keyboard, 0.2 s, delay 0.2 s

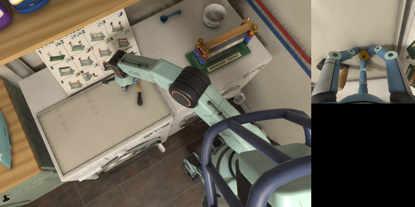R -147 1103 431, -1 100 0, 17 0 99, 30, tips 0 -21 147, 21 12 147, -20 12 147. Base. Camera 1125, 0 96 29, 100 0 0

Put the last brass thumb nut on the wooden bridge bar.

> x25 thumb 0 13 -4 index -15 -9 -7 middle 14 -9 -7
